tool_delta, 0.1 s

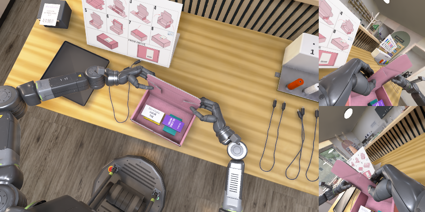R 118 803 186, -93 17 33, 33 0 94, 2, tips 15 41 120, 21 57 123, 4 59 123, -12 59 122, -27 62 109. L -36 801 267, 80 17 -58, -59 0 -81, 2, tips 15 -41 120, 21 -57 123, 4 -59 123, -13 -59 122, -28 -61 110. Base. Camera 1823, -1 97 23, 100 1 0

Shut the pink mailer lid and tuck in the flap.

R501502509498500500498t502514494i500490497m500496499r500497500l500497500 L502498509502500500498t502486495i500510497m500504499r500502500l500502500 B500500500
